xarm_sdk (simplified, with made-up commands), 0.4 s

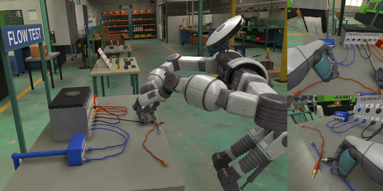R 613 -10 0, -39 39 -83, 73 69 -1, 3, tips 26 34 133, 29 61 134, 9 54 90. L 616 301 196, 18 -53 -83, -94 -33 1, 9, tips 24 -37 133, 26 -80 135, 8 -54 93. Base. Camera 516 1608 667, 8 -96 -28, -100 -6 -5
right.set_servo_cartesian([612.6, -10.1, -0.1, -179.0, -33.6, 132.8])
right.set_gripper_position(20)
right.move_thumb(25.7, 34.4, 132.5)
right.move_index(28.6, 60.9, 133.9)
right.move_middle(9.0, 54.1, 90.2)
left.set_servo_cartesian([616.3, 300.8, 196.5, 179.3, -34.3, -70.4])
left.set_gripper_position(66)
left.move_thumb(24.0, -37.3, 133.1)
left.move_index(26.1, -79.6, 135.1)
left.move_middle(8.0, -54.2, 92.6)
base.move(0.0, 0.0, 0.0)

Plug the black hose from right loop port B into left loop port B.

right.set_servo_cartesian([611.8, -9.7, -2.8, -179.5, -33.7, 133.0])
right.set_gripper_position(0)
right.move_thumb(25.9, 50.4, 126.9)
right.move_index(31.2, 47.4, 124.9)
right.move_middle(9.0, 54.2, 83.6)
left.set_servo_cartesian([616.5, 300.6, 196.4, 179.3, -34.2, -70.4])
left.set_gripper_position(67)
left.move_thumb(23.9, -37.3, 133.1)
left.move_index(25.9, -79.7, 134.9)
left.move_middle(8.0, -54.2, 92.7)
